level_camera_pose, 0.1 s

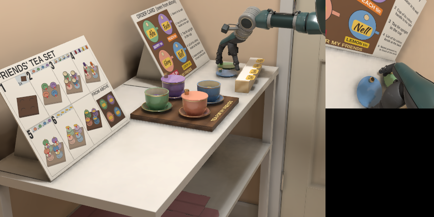R 246 608 2024, 1 100 0, -53 0 85, 96, tips 15 -10 124, 24 103 125, 6 103 125, -10 40 66, -21 39 60. Base. Camera 1433, -1 36 93, 100 2 0
R561652756501600500447500585096t500500500i500500500m500500500r500500500l500500500 B500500500

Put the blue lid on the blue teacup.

R560658755501600500446500584096i500501500r500500499
